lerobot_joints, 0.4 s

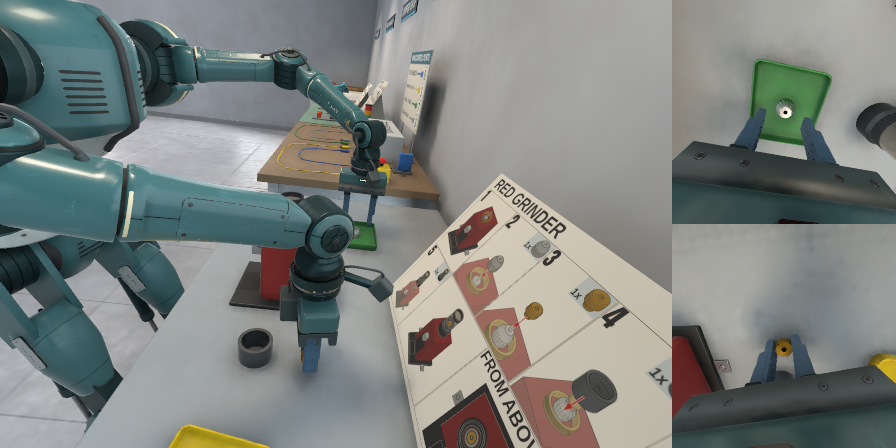R joints 81 31 -99 70 -93 75 -160, 558 -202 20, 0 0 -100, 34 -94 0, 21. L joints 97 31 -120 70 -75 67 131, 566 230 55, 1 0 -100, -99 -12 -1, 50. Torso joints 375. Base. Camera 624 -562 408, -12 89 -43, 98 19 11
{"right_j1.pos": 81.4, "right_j2.pos": 31.2, "right_j3.pos": -98.6, "right_j4.pos": 70.1, "right_j5.pos": -92.6, "right_j6.pos": 75.1, "right_j7.pos": -160.0, "right_grip.pos": 19, "left_j1.pos": 96.9, "left_j2.pos": 31.0, "left_j3.pos": -119.9, "left_j4.pos": 70.3, "left_j5.pos": -74.7, "left_j6.pos": 67.2, "left_j7.pos": 131.4, "left_grip.pos": 45, "t1.pos": 374.8, "forward.pos": 0.0, "left.pos": 0.0, "turn_left.pos": 0.0}

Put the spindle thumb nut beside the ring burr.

{"right_j1.pos": 80.5, "right_j2.pos": 31.3, "right_j3.pos": -98.7, "right_j4.pos": 70.0, "right_j5.pos": -93.2, "right_j6.pos": 73.7, "right_j7.pos": -160.1, "right_grip.pos": 37, "left_j1.pos": 96.8, "left_j2.pos": 30.9, "left_j3.pos": -119.9, "left_j4.pos": 70.3, "left_j5.pos": -74.7, "left_j6.pos": 67.2, "left_j7.pos": 131.4, "left_grip.pos": 45, "t1.pos": 374.7, "forward.pos": -0.1, "left.pos": 0.1, "turn_left.pos": 0.0}
